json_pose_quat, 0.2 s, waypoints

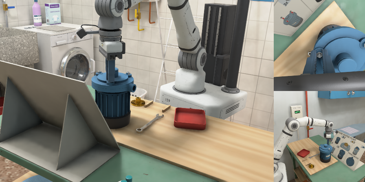R 649 95 198, 0 0 -100, -43 -90 0, 12. Base. Camera 1234 792 493, -67 -66 -35, -71 70 3
{"arm": {"position": [0.649, 0.095, 0.198], "rotation": [0.001, 0.975, -0.220, -0.002], "gripper": 0.012}, "base": [0.000, 0.000, 0.000]}

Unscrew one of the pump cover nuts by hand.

{"arm": {"position": [0.648, 0.095, 0.198], "rotation": [0.001, 0.988, -0.154, -0.002], "gripper": 0.000}}
